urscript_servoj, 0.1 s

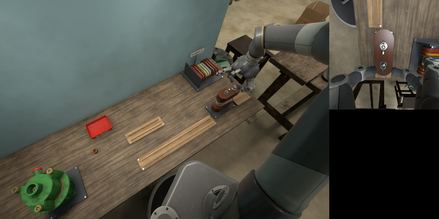R joints 10 37 30 93 -39 66 -51, 637 114 203, 0 0 -100, 51 86 0, 35, tips 0 -30 158, 30 108 170, 0 28 161, -30 108 170. Torso joints 793. Base. Head 29 60. Camera -2 189 846, 44 24 -87, 49 -87 0
servoj([0.1829, 0.6447, 0.5192, 1.6157, -0.6748, 1.1482, -0.8952])
rq_move(196)
set_thumb([0.000, -0.030, 0.158])
set_index([0.030, 0.108, 0.170])
set_middle([0.000, 0.028, 0.161])
set_ring([-0.030, 0.108, 0.170])
set_torso([0.793])
set_base([0.000, 0.000, 0.0000])
set_head([0.5070, 1.0489])

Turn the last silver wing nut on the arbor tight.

servoj([0.1841, 0.6389, 0.5206, 1.6141, -0.6739, 1.1573, -0.9006])
rq_move(135)
set_thumb([0.000, -0.049, 0.176])
set_index([0.030, 0.120, 0.161])
set_middle([0.000, 0.047, 0.178])
set_ring([-0.030, 0.122, 0.160])
set_base([0.000, 0.000, 0.0002])
